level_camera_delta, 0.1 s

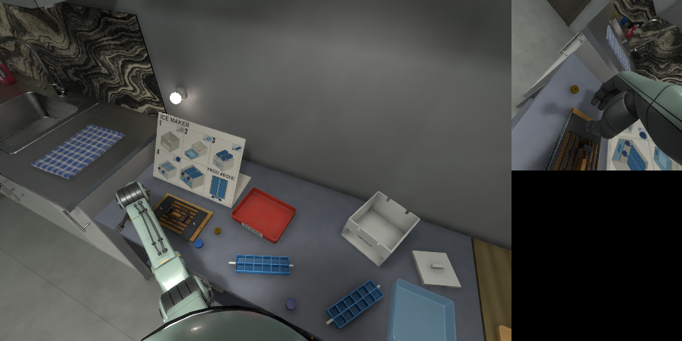R -430 790 544, 16 95 28, -82 -3 57, 36, tips 19 28 149, 31 84 150, 8 84 150, -13 49 79. Base. Head -18 47. Camera 881, 0 73 68, 100 0 0

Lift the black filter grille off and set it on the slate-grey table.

R540495499514494490501t500500500m500501500r500500500 B500500500 E501500
